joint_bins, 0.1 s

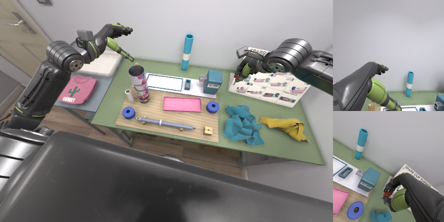R joints 87 52 -90 109 55 -68 66, 534 -198 994, 1 5 -100, 100 -2 1, 7, tips 16 37 123, 24 59 124, 6 60 124, -10 43 56, -22 41 51. L joints 3 57 8 130 47 -45 63, 490 266 1102, 52 -60 -62, -85 -31 -42, 96, tips 15 12 123, 21 -106 124, 4 -106 125, -13 -107 122, -28 -104 102. Torso joints 449. Base. Head 14 62. Camera 85 17 1399, 46 12 -88, 25 -97 0

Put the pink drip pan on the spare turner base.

128 128 128 128 128 128 128 0 128 128 128 128 128 128 128 128 128 128 128 128 128 128 128 141 121 108 126 119 122 125 255 128 128 128 128 128 128 128 128 128 128 128 128 128 128 128 128 128 128 128 128 128
